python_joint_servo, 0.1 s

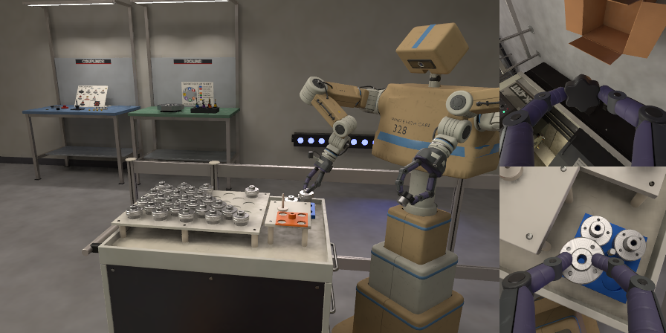R joints 105 16 -133 131 -74 -39 -45, 384 -264 119, 52 -18 -84, -34 -94 -1, 20, tips 0 -19 145, 0 17 146. L joints 118 42 -112 130 -69 -31 148, 475 252 272, 70 -4 -71, -63 43 -65, 33, tips 0 25 145, 0 -25 146. Torso joints 568. Base. Camera 1347 832 623, -51 -82 -27, -85 53 0
right.servo_j([1.828, 0.282, -2.314, 2.281, -1.296, -0.676, -0.784])
right.gripper.move(0.020)
right.move_thumb(0.000, -0.019, 0.145)
right.move_index(0.000, 0.017, 0.146)
left.servo_j([2.052, 0.732, -1.952, 2.263, -1.196, -0.546, 2.589])
left.gripper.move(0.033)
left.move_thumb(0.000, 0.025, 0.145)
left.move_index(0.000, -0.025, 0.146)
torso.move(0.568)
base.move(0.000, 0.000, 0.000)

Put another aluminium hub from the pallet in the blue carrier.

right.servo_j([1.723, 0.237, -2.350, 2.200, -1.293, -0.736, -0.753])
right.gripper.move(0.005)
right.move_thumb(0.000, 0.003, 0.135)
right.move_index(0.000, -0.015, 0.129)
left.servo_j([2.045, 0.733, -1.955, 2.264, -1.192, -0.555, 2.588])
left.gripper.move(0.018)
left.move_thumb(0.000, 0.001, 0.136)
left.move_index(0.000, 0.009, 0.131)
torso.move(0.570)
